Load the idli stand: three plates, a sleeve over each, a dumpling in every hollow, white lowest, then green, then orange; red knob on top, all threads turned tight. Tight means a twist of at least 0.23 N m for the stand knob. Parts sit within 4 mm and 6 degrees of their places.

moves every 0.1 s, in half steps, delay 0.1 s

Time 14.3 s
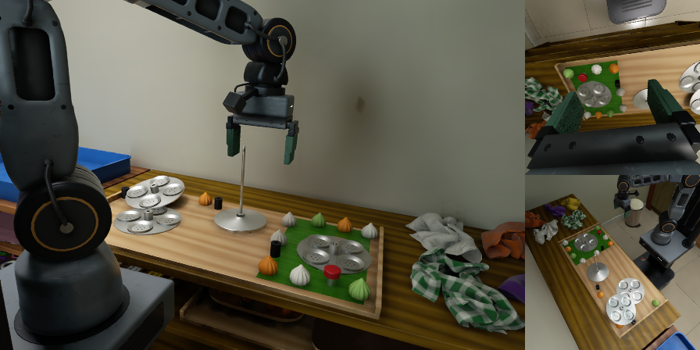C518 R502543404500600501404500529094e431477363

hold
B505500497
B518500491
B532500484
B538499481
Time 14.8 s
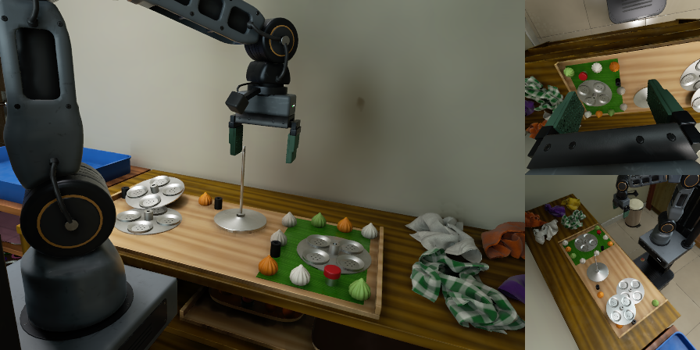C518 R505542409500600501405500531094e433477369

B531499483
B516500492
hold
hold
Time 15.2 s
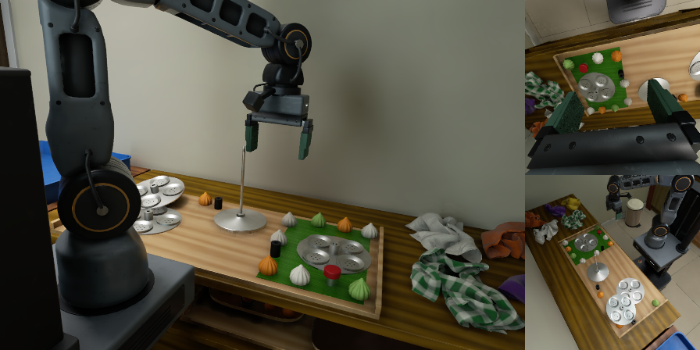C518 R510543415500600500406500534094e436477377

hold
hold
hold
hold
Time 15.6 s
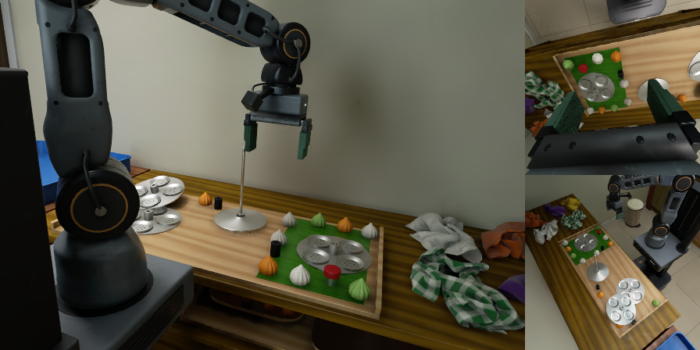C518 R509542415500600501406500534094e436477377

hold
R494504505497496500460
R485508514494492501460
R473514530492486501460
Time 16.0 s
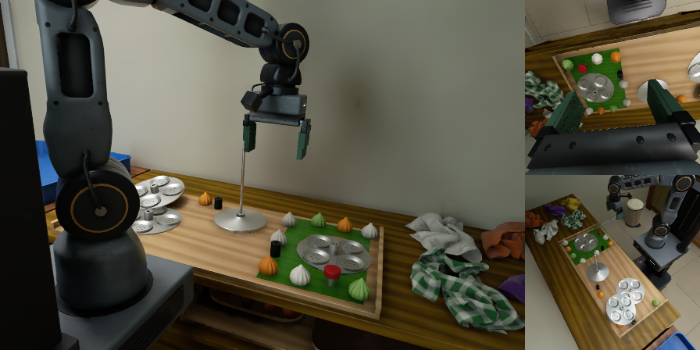C518 R508543416500600499405500531094e436477377

R462522542489480502500
R447530555485472504500
R439532562483468503460
R436534567482466501464
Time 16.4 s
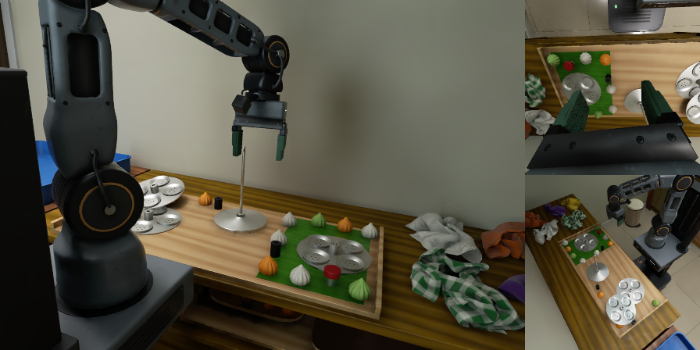C518 R498549427499599488401501513069e438477378

R436536567481466499500
R436536570482466497500
R437536568484466495500
R437536568483466493500
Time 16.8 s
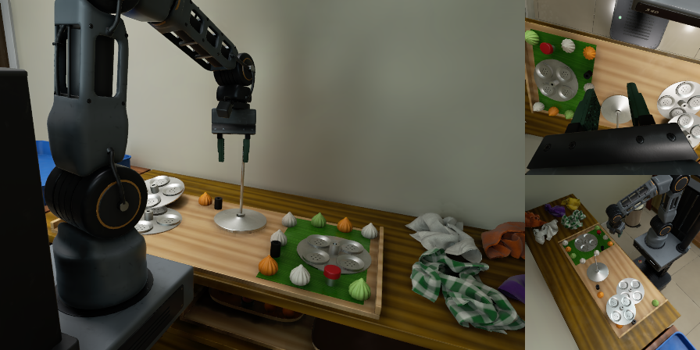C518 R486555440505597476401503490042e442477383

R438536571484466491500
R438536571485466489500
R439536569485468487500
R441534571486468485500
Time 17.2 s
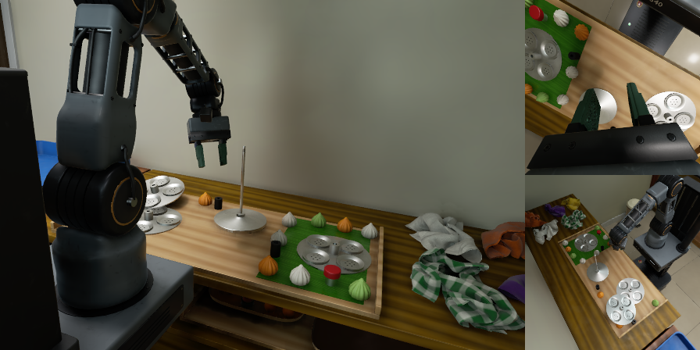C518 R473563454520592468407508465042e444479396

R442534572487468483500
R441534571487468481500
R442534569487470481500
R444534570488472479500
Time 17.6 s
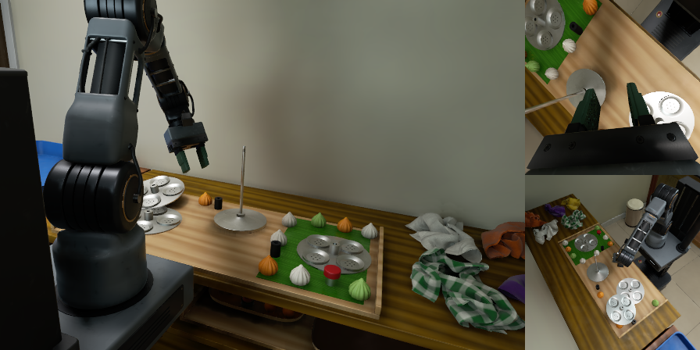C518 R460570469540585465419515444042e440484412

R444534570488472479500
R445532569489472477500
R444532570488470476500
R444532570489472475500
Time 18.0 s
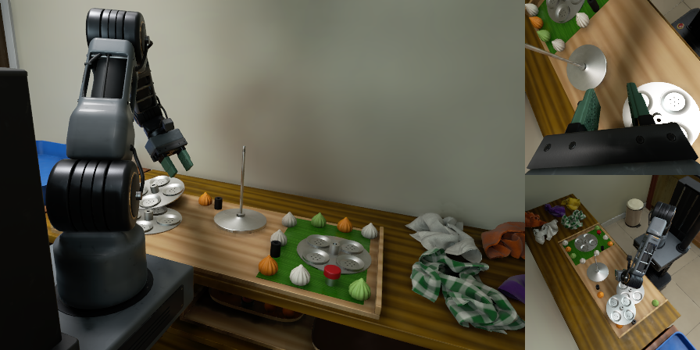C518 R447578486563571469438521425042e429498431

R445532569489472475500
R445530569490472473500
R445530569490474473500
R445530569492474474500
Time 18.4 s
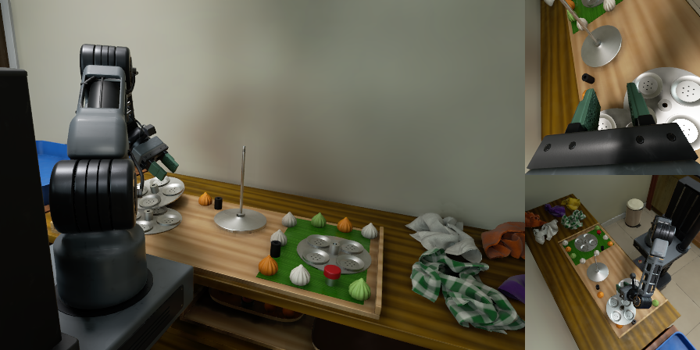C518 R436583499578557476456525414042e420510440

R447530568492474474500
R453530560492476477500
R462530549493482482500
R478526531495488489500
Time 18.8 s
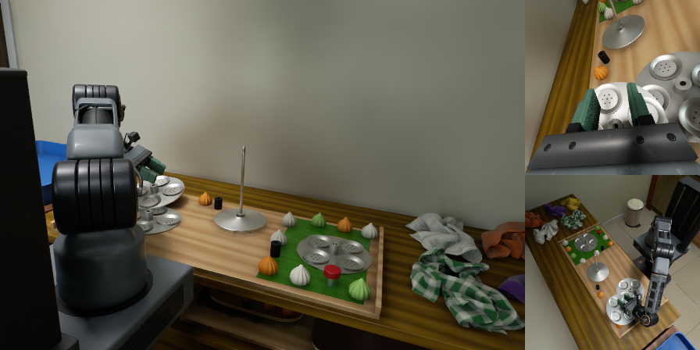C518 R425590512590541488476525406042e410531448

R491520516499494494500
R500510507500496497500
hold
hold
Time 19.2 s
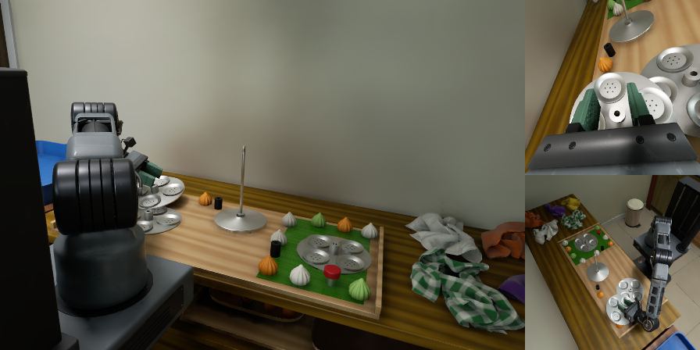C518 R423593516592537491481524405042e408541449

hold
R503514502
R505528504502500501500
R506532505
R505522504
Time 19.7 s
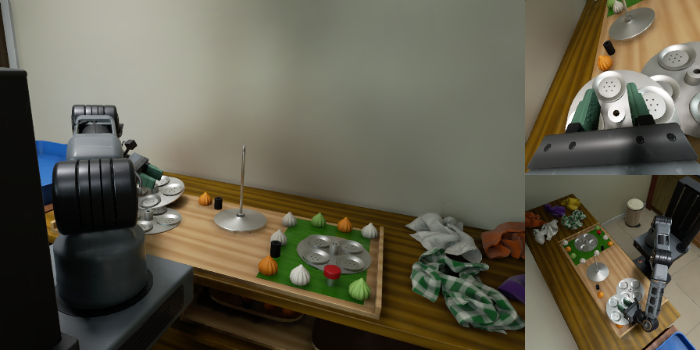C518 R423597516592538492481525405042e408544450

R502514501
hold
R500500500
hold
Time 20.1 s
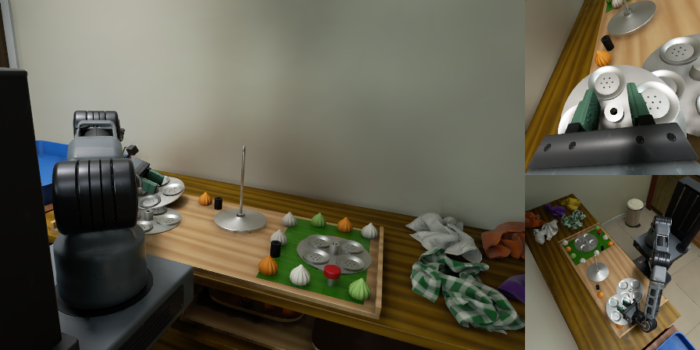C518 R424600517592538492481525405042e408545450

R500500500500500500460
R500500500500500500460
R500500500500500500460
R500500500500500500464
hold
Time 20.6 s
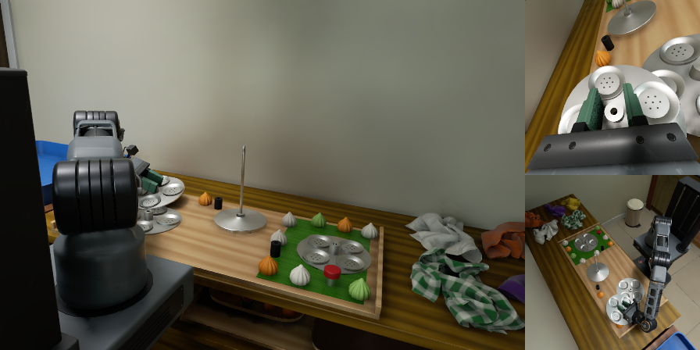C518 R424600517592538492481525405028e408545450

hold
R500498500
R503490500
R503476500
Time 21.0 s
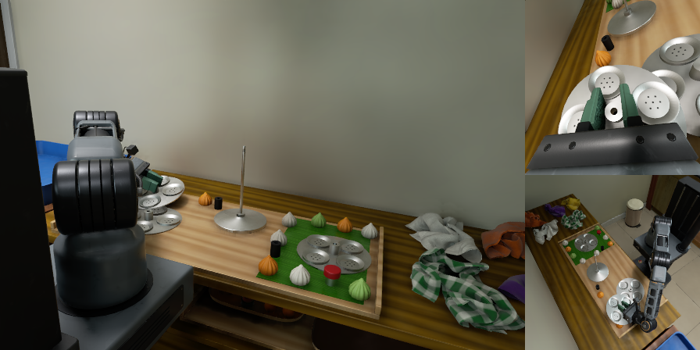C518 R424599517592538492481525405024e408545450

R504454498496500502500
R508436496491500506500
R519422491482496511500
R532414486475494514500
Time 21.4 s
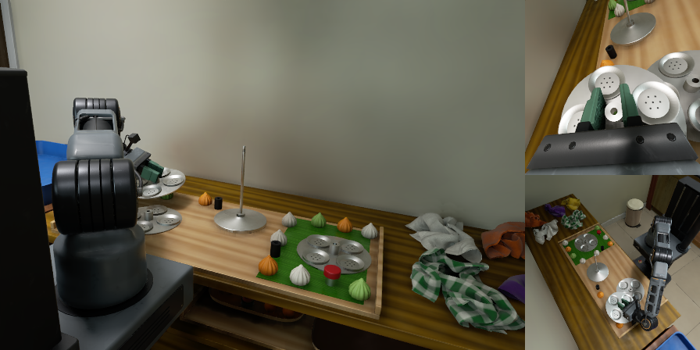C518 R425589516591540490481520404024e409538449

R551416481473490513500
R567426477477488511500
R575428473485486507500
R576430471495486504500
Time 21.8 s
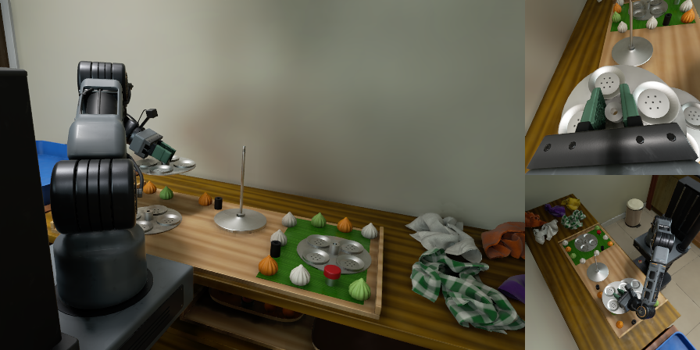C518 R437573512588546490488501401024e416518444

R577430472499484502500
R579432474500484500500
R579432474500484500500
R577434472500486500500
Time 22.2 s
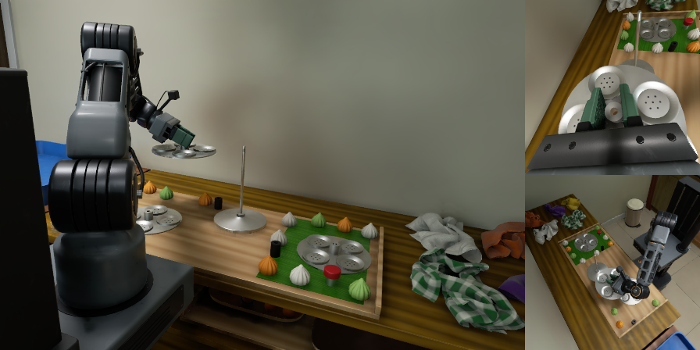C518 R454558506588547500500500400024e426500433

R580434472500486500500
R583442472500484500500
R587456470500484500500
R592468466498484499500
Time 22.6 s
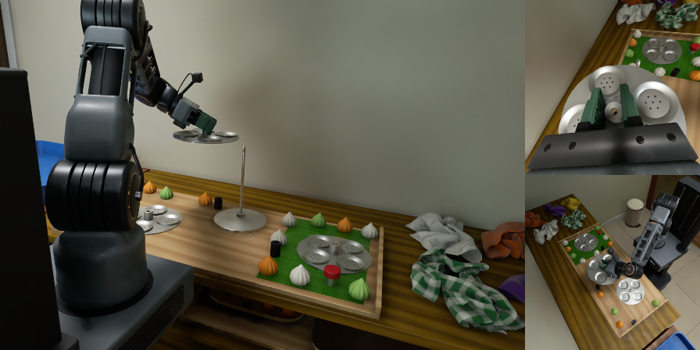C518 R471546499587548511512500401024e434488420

R595480465498486499500
R592492466500486500500
R575508473500488500500
R554522480500492500500
